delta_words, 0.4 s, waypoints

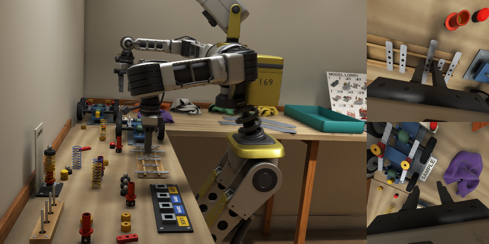R -252 234 1758, 0 100 0, 63 0 77, 44. L -96 362 1244, 0 100 0, -15 0 99, 21. Base. Camera 384, 1 21 98, 100 -7 0

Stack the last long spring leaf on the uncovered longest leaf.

R right 0 L up 2 close 21 B500500500
